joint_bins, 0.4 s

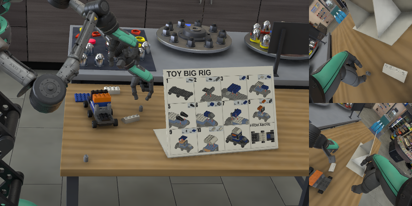R joints 56 22 -44 111 32 -101 42, 502 -43 283, 0 0 -100, 98 18 0, 49, tips 15 3 124, 15 90 125, 6 43 74, -10 40 66, -21 39 60. L joints 83 36 -107 83 48 -43 63, 596 137 62, 0 0 -100, -99 13 0, 15, tips 15 -26 125, 15 -67 125, 6 -44 75, -10 -40 66, -22 -39 60. Torso joints 305. Base. Camera 350 -1650 969, 15 88 -46, 99 -12 8

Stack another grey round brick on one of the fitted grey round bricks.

128 128 128 128 128 128 128 130 128 128 128 128 128 128 128 128 128 128 128 128 128 128 128 119 123 128 118 121 135 131 37 128 128 128 128 128 128 128 128 128 128 128 128 128 128 128 128 128 128 128
